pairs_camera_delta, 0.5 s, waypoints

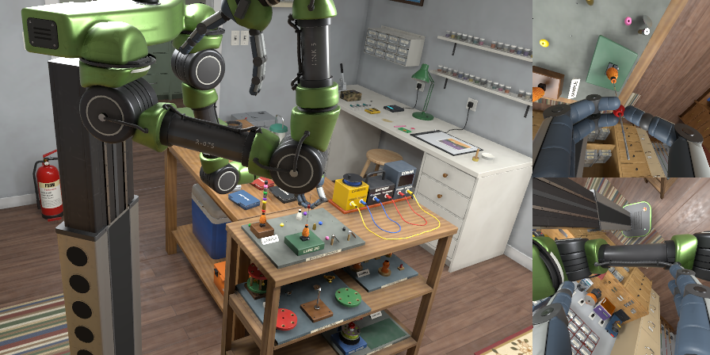R -82 -204 878, -43 78 45, 87 49 0, 126, tips 0 -75 145, 12 74 147, -12 74 147. L 157 112 1730, -8 98 16, 76 17 -63, 4, tips 0 11 130, 12 -10 130, -12 -10 130. Base. Camera 1884, 8 -90 -44

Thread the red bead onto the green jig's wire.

R: position x=+0 y=+0 z=+0 thumb thumb_x=+0 thumb_y=+0 thumb_z=+0 | L: position x=-5 y=+49 z=+24 rotation rx=-8.3 ry=+0.0 rz=+1.9 grip=-4 thumb thumb_x=+0 thumb_y=-3 thumb_z=-2 index index_x=+0 index_y=+2 index_z=-1 middle middle_x=+0 middle_y=+1 middle_z=-1 | base forward=+0 left=+0 turn_left=+0.0
